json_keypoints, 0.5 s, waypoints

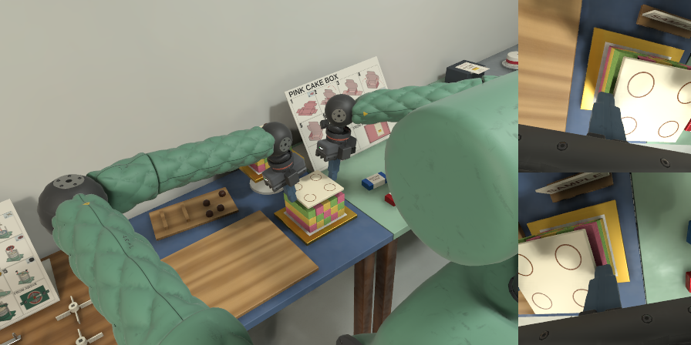R 805 -203 898, -3 17 -99, 19 -97 -17, 0. L 777 -58 897, 3 -15 -99, 18 -97 16, 0. Camera -81 269 1642, 79 -22 -58, -35 -93 -12
{"right": {"points": [808.7, -223.4, 1016.0, 803.5, -193.8, 899.4, 807.3, -213.1, 896.1]}, "left": {"points": [773.8, -39.3, 1015.6, 779.0, -67.5, 898.6, 775.3, -48.1, 895.5]}}

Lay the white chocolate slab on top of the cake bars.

{"right": {"points": [808.1, -223.5, 1012.4, 802.5, -192.8, 896.1, 806.3, -212.2, 892.6]}, "left": {"points": [773.7, -43.8, 1012.9, 779.1, -73.5, 896.3, 775.4, -54.0, 892.9]}}
